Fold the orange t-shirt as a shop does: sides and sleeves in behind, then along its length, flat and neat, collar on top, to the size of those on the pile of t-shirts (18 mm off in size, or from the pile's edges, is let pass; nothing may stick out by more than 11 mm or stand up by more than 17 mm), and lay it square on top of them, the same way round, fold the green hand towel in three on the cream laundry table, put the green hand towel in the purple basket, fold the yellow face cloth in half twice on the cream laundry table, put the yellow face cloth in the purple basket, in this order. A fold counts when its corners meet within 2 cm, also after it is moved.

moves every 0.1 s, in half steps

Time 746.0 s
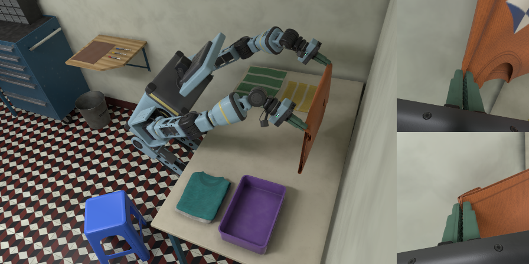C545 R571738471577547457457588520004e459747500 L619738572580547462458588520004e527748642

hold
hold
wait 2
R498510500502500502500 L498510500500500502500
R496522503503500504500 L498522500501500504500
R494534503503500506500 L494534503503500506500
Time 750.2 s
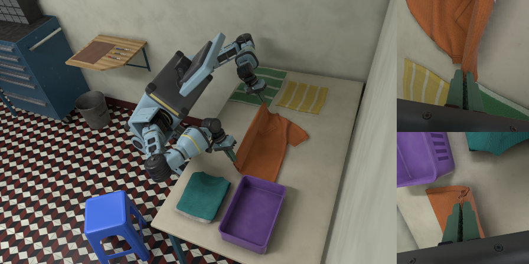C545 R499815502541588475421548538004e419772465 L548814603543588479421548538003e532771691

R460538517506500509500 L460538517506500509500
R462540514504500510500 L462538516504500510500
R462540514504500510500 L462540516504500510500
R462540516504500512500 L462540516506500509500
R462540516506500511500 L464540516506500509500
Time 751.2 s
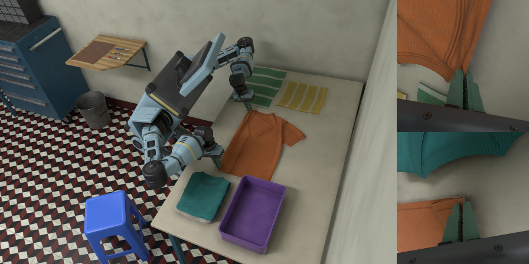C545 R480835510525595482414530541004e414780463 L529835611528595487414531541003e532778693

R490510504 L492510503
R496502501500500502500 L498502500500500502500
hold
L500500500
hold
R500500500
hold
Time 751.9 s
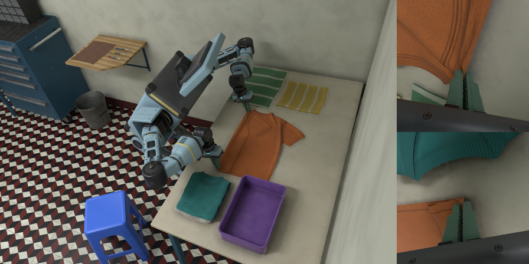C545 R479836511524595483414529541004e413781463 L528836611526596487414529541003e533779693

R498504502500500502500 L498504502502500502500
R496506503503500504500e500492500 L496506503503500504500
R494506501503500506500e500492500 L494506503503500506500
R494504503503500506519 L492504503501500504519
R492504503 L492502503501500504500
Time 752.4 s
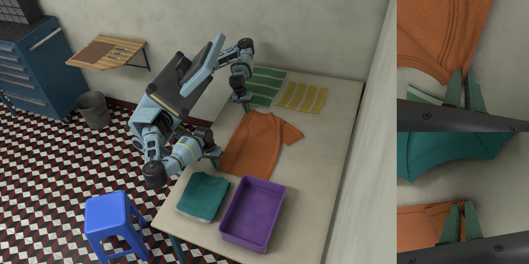C545 R478837511521597484413526542015e414780463 L526837612523597489413526542015e533780692

R492500503501500504500 L494500503503500504500
L496500503
hold
hold
R500486500502500502500 L500488500500500502500
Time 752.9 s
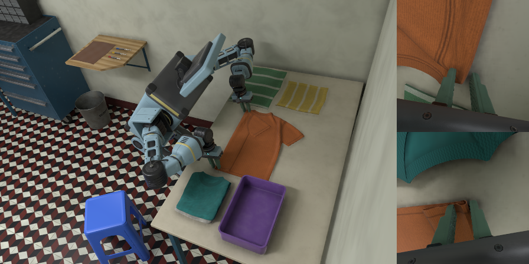C545 R477837512519597485412524542023e414780463 L526837613522597490413524542022e533779692

R502468500503500504503 L502474500501500504503e498480500
R504450499503500504500 L504458497503500506500
R506440499503500506500 L506450497503500506500
R510448498503500508500 L507456495503500508500
R513460496503500508500 L513468492503500508500
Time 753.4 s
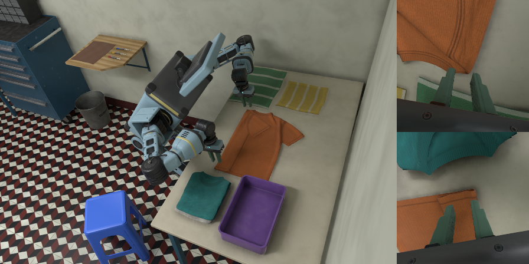C545 R479823511514598487411518543026e415774464 L527826612516598492411518542025e532774692

R517476493503500506500 L516480489503500506500
R519488493503500506503 L520488485503500506503
R523492490 L525492480
R526494488501500504500 L528494475503500504500
R528494487503500504500 L532494470503500504500
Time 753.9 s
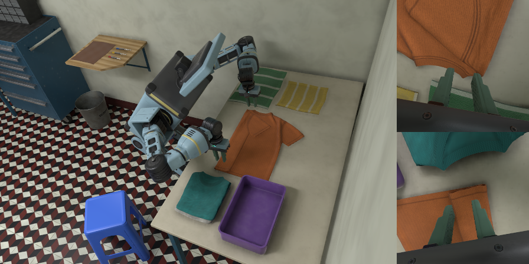C545 R485820509509599489411513543029e419773465 L534823606512599494411513543028e534773687

R530494487503500504500 L535496466503500504500e509490468
R534494484503500504500 L538496461501500504500
R538496482501500504503 L542494457501500504503
R541498479501500504500 L547496452503500506500
R543496479503500504500 L550496447
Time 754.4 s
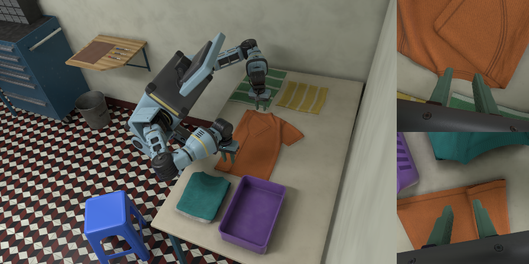C545 R495819504505599491410508543032e426772467 L546821595507600497410508543031e537772675

R547496478503500504500e533490513 L553496443501500504500
R549496476503500504500 L557496440501500504500
R553496475503500504500 L562498435501500504500
R555500475501500504500 L564498433503500504500
R555500475501500504500 L564500431
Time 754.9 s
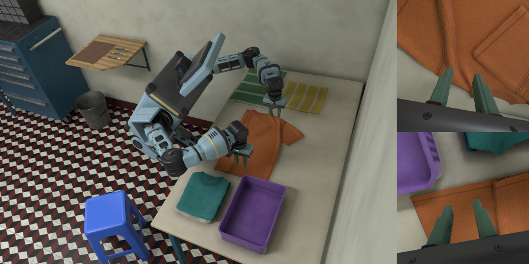C545 R509818497501600493410504543032e436771471 L563821578503600499410503543031e538773654

R550498474503500504503 L562500433500500502503
R545498476 L555500442500500502500
R538500482500500502500 L546500450500500502500
R534500484 L542500457
R530500485 L536500462500500500500
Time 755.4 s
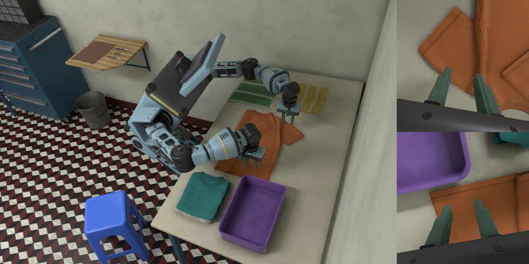C545 R521818492498600495410501543035e446772476 L576821564500600499410500543034e533775629

R520500489500500500500 L526500471
R515500491 L519500479500500500500
R513500494 L517500483
R511500494500500502500 L510502488
Le469504457
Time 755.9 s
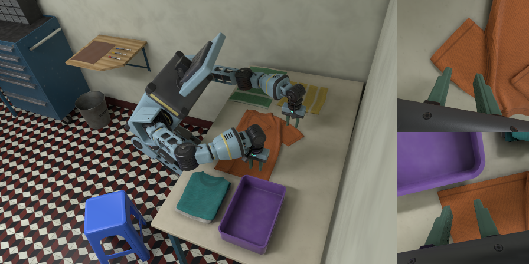C545 R524818490497600495410499543035e450772478 L580821559500600500410500543034e524776611

Le482502475
Le487502482
Le487502484
Le487502482
Le487502482
Le487502482
hold
B506500500
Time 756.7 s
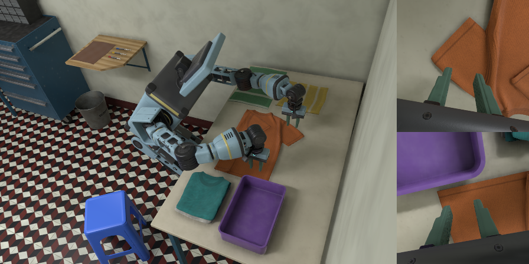C545 R524818490497600495410500543035e450772479 L581821559500600500410500543034e523776610

B518500500
B528500500
B528500500
B517500500
hold
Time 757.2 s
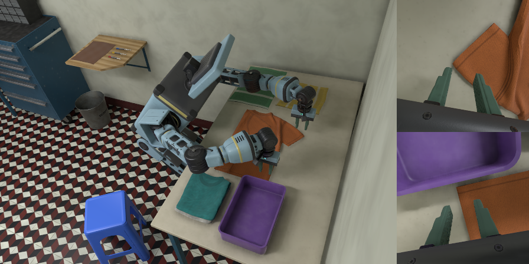C545 R535819485497600495410499543035e460772474 L592822554500600500410500543034e533776605

hold
hold
hold
hold
hold
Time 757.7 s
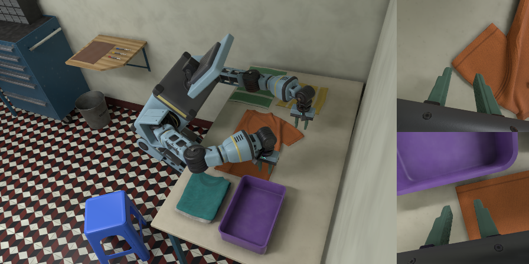C545 R534818485497600495410500543035e460772474 L590821555500600500410500543034e533776605

R498506500 L498504502
R498514500 L500510502
R498522498 L503518504
R496526499 L501522504
R494532499 L501526506
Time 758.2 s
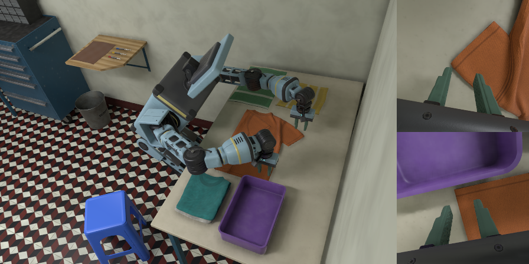C545 R533823485497600495410500543035e459774473 L590824555500600500410500543034e536778610

R496534499 L501528506
R498536498 L501530504
R498536500500500498497 L501530504500500500497
R498536500 L501532504
R498534500 L500532502
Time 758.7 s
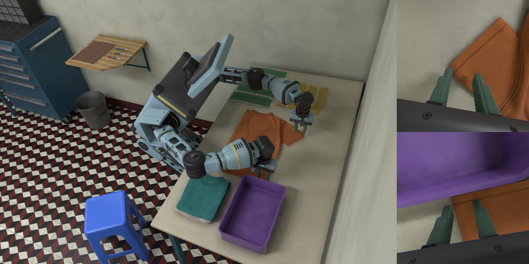C545 R533832485498600495410500543032e458779471 L591832557500600500410500543031e539782614

R498534500 L500530500
R500530500 L500526500
R500522500 L500520500
R500516500 L500514500
L500508500
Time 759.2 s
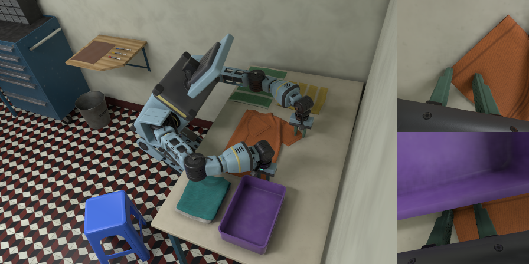C545 R532839485498600495410500543031e458782471 L591838557500600500410500543031e540785615

hold
hold
R500504500500500500495 L500506500500500502495
R498504500500500500490 L502506500500500502490
R496504501
R498504500500500500495 L500506498502500500495
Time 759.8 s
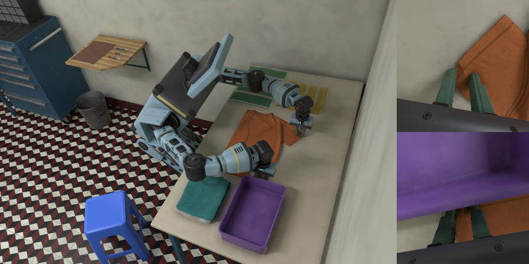C545 R532839485498600495410500543021e457782471 L591839557500600499410500543021e540785614

R498504500
R496504501500500500495 L500506498500500500495
hold
R498504502500500500496 L502506500500500500496
R496504503
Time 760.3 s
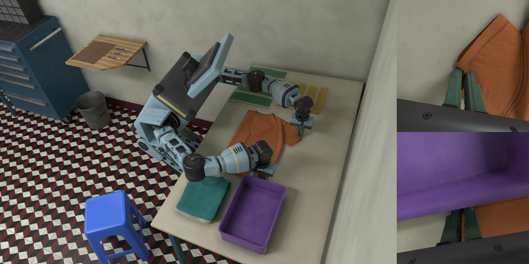C545 R531839486498600495410501543006e456782470 L591838557501600500410501543006e539785614

R496504501
R498504500
hold
R500504500500500502495 L502506500500500502495
R498504500
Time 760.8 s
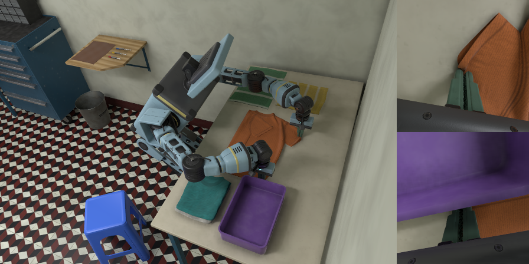C545 R531839486498600495410500543003e456782470 L591838557500600500410500543002e539785613

hold
hold
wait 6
R500500500 L500500500
R500496500 L500490500
R500488500 L500478500
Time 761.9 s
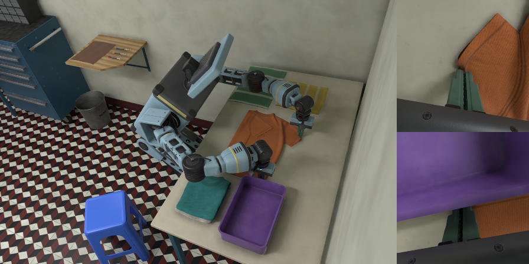C545 R530839486498600495410500543003e456782470 L591837557500600500410500543002e539784613

R498482502 L498468500
R498480502 L496462501
R498480500 L496460503
R500480500 L496462503500500498500
R500482502 L496462503
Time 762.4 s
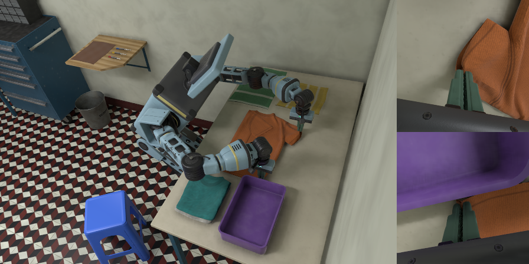C545 R530833486498600496410500543003e456780470 L590827557501600500410501543002e539779614

R498484502498500498500 L493460505500500498500
R496486501 L489460506497500496500
R494486501500500498500 L487460508497498496500
R494486503499500496500 L485460509497498496500
R494488503e487484496 L483462509499500496500
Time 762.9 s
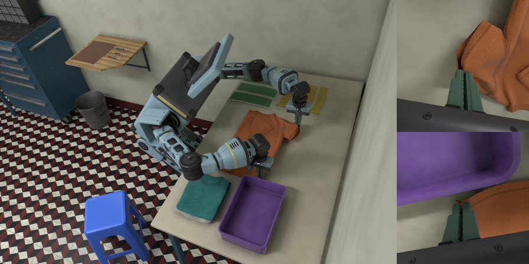C545 R529829487501600494410503543003e454778469 L587816559504600498410505543002e542773622

R492490503498500498500e491488497 L482464511499500496500
R492490503498500498500 L480466511497500496500
R492492503500500498500 L478470512497500496500
R494490503499500496500 L478472512497500494500
R492490503497500494500 L478474512497500494500
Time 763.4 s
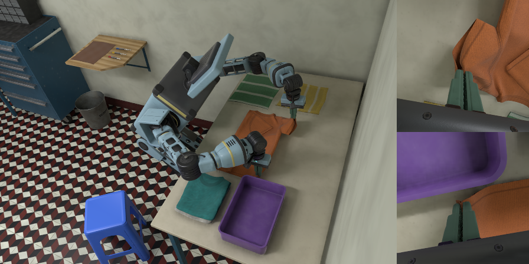C545 R527827488503600493410506543003e452776468 L581808562509600496410510543002e544768632

R493492505497500494500 L478476512497500494500
R493492505497500494500 L474476512497500494500
R490492504497500494500 L472480515497500494500
R490492504497500494500 L470480517497500494500
R491494506497500494500 L468480517499500496500
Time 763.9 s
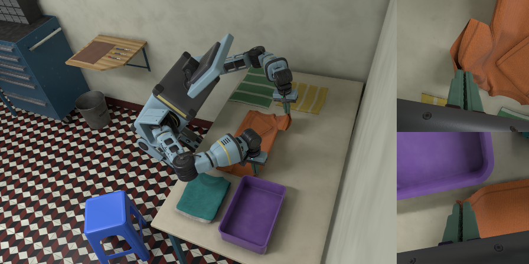C545 R525824489509599490411512543003e448775466 L573801566515599493411516542002e545764641

R489496506497500494500 L468482517499500496500
R489496506497500494500 L468486517497500494500
R491494506 L470488517497500494500
R494496503497500496500 L478492514
R496498501 L485496509500500498500
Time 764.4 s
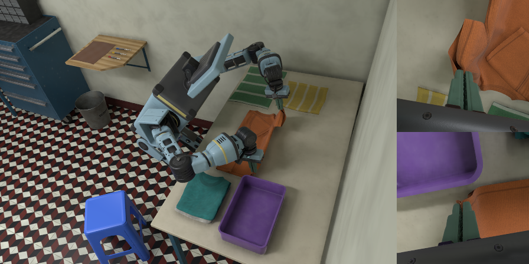C545 R522823490513598487411517543003e445775465 L566798570518598491412520542002e545762648

L492500503
L496500501
hold
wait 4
R498502500500500498500 L496502503
R496504503499500496500 L489506506498500498500
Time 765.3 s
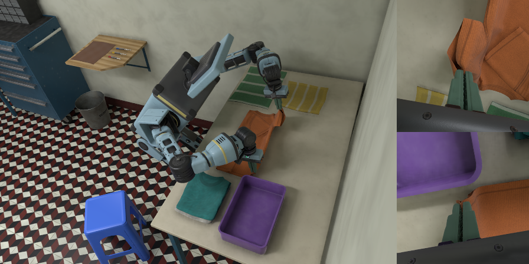C545 R522823490514598487411518543003e444775465 L565798570519598491412521542002e545761649

R494504503497500494500 L481508509497500496500
R492504503497500492500 L478510512499500496500e499496520
R492506503497500492500 L476514514499500496500e499496520
R492508503497500492500 L474518514497500494500
R493510505495500493500 L474518516497500494500
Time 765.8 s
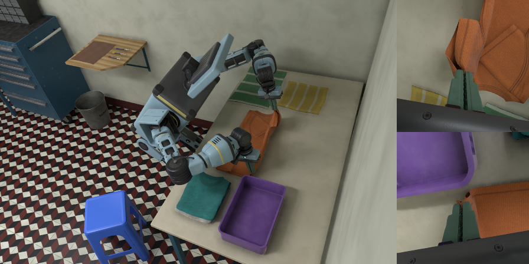C545 R520825491520597485413525542003e441776463 L558802573523597489413525542002e545762655

R491508506495500493500 L472520515497500496500
R492508503496500490500 L474520512497500496500
R492510503496500490500 L476520512497500494500
R492510503497500492500 L476522514
R492508503497500492500 L478524514499500496500
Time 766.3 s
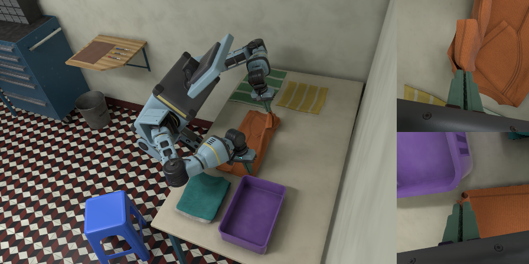C545 R518827492528594481415533541003e437778462 L551807577527595487414530541002e546764660

R494508503497500492500 L478524512
R492508503495500493500 L478526512500500498500
R492508503495500493500 L480528511
R494508503497500492500 L480530511498498498500
R494510503497500494500e494498499 L479530509
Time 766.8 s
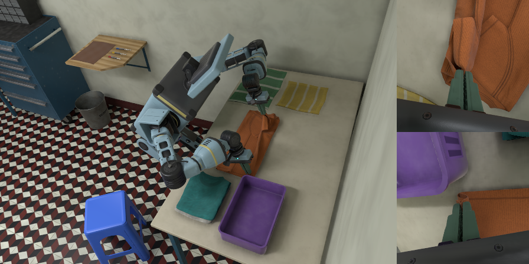C545 R516829493534591478417540539003e434779461 L545815580529595486414532540002e547766662

R494510503497500494500 L481530509500500498500e501504506
R494508503497500492500 L482532511
R492510503497500492500 L482530511500500498500
R492512503497500494500 L481532509
R494510503497500494500 L483530509500500498500
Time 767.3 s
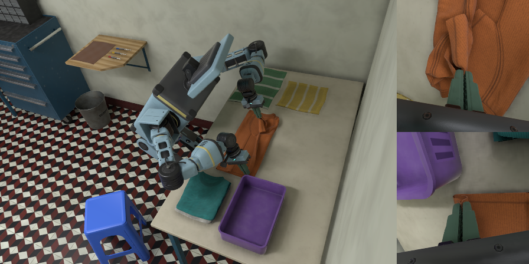C545 R514832494539589475420546538003e431780460 L540823582530594486415534540002e547769663

R494510503497500492500 L483532509
R492510503497500492500 L483530509
R494508503497500494500 L483528509
R494508503497500494500 L485526509
R496508503 L491522506
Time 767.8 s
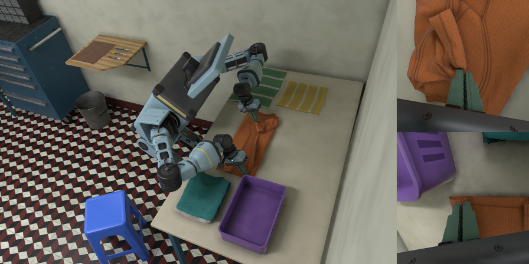C545 R513835495545585473423552537003e429782459 L535831585531594486415534540002e548773663

R496506503498500498500 L492514503
L496506501
R500500500500500498500
hold
hold
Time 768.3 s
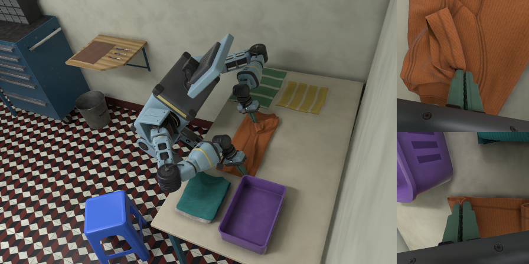C545 R512835495546584472424553536003e429782459 L534833585531594486415534540002e548774663

L498498502
L496494503
R498500500 L494490503500500502500
L491490506
R498500500 L489492506501500504500
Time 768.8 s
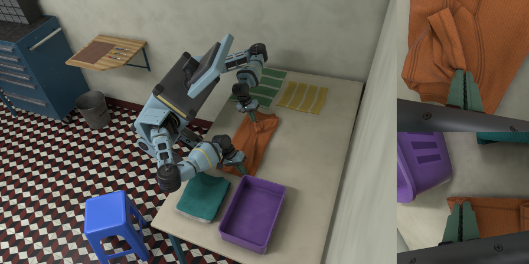C545 R512835495546584472424553536003e429782459 L533832586530594486415533540002e548773663

L487494506503500504500
R498500500 L487496508503500504500
L485500507503500504500
R498500500 L487504506501500504500
L487508506501500504500e498496498
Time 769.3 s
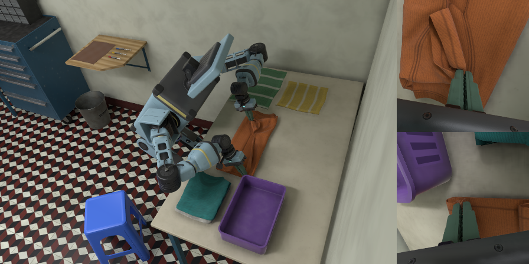C545 R512835495546585472424553536003e429782459 L529831588526596487414529541002e548773663

L491508506
L492506503502500502500
L496504503
L500500502500500500500
hold
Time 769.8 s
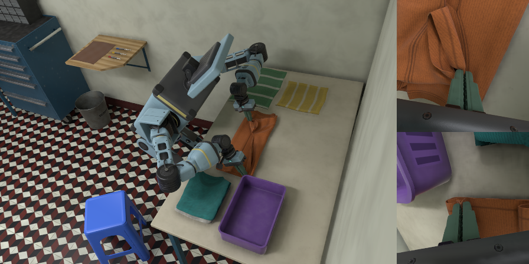C545 R512835495546585472424553537003e428782459 L528832589525596488413528541002e548772663

L500500500
hold
R500500500500500500510
R498500502500500500509
hold
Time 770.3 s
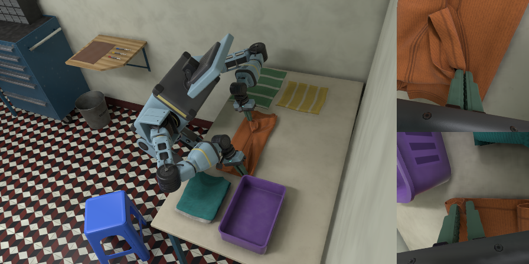C545 R511835496546585472424553537012e429782459 L528832589525596488413528541002e548773664

hold
R500500500500500500514
R498498500
R494494501500500500516
R490486504
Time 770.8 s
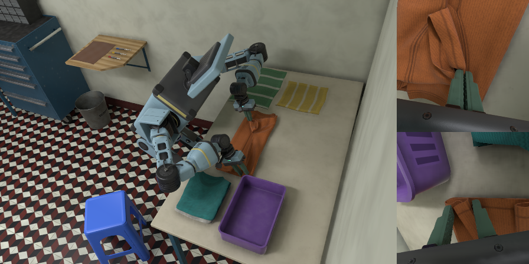C545 R511834496546585472424553536030e428782459 L528832589525596488413528541002e548773664

R489478506500500502500
R485466509503500508500
R480454511507500515500
R478448512509500521500
R482448511511500520500
